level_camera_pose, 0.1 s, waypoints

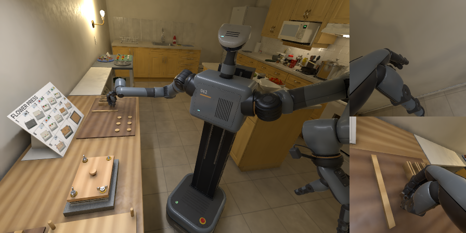R -445 639 1144, 0 100 0, -81 0 58, 9, tips 17 34 123, 25 61 124, 6 58 124, -13 41 58. L 444 432 251, 0 100 1, -42 -1 91, 96, tips 17 13 122, 29 -106 123, 6 -107 125, -18 -107 121. Camera 1548, 4 53 85, 100 -8 0
R389660536500600500419500558009t500500500i500500500m500500500r500500500 L611608313500600501458499591096t500500500i500500500m500500500r500500500

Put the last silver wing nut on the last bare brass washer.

R394653510500600500403500523000t501510498i500495499m500496498r500501499 L611608313500600501459500591096
